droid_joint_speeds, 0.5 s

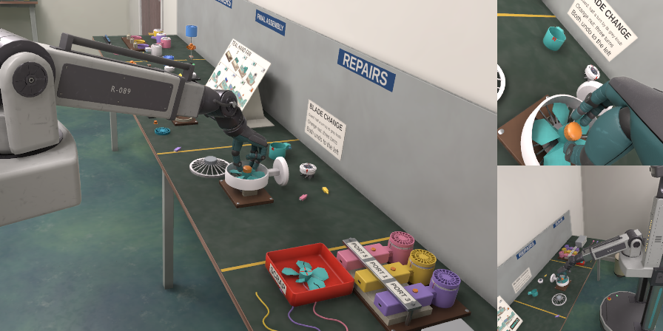R joints -9 71 55 -12 -36 19, 659 91 89, -1 -1 -100, 100 -4 -1, 30, tips 14 25 122, 24 69 123, 7 70 123, -8 31 78, -18 32 70. Torso joints 698. Base. Camera -156 -884 712, 58 69 -44, 78 -62 7

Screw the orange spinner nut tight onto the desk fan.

[0.31, 0.05, 0.087, 1.52, -0.61, -2.80, 0.69, 0.000, 0.000, 0.000, 0.000, 0.000, 0.000, 0.000, 0.000, 0.000, 0.000, 0.000, 0.000, 0.000, 0.000, 0.000, 0.000, 0.000, 0.000, 0.000]
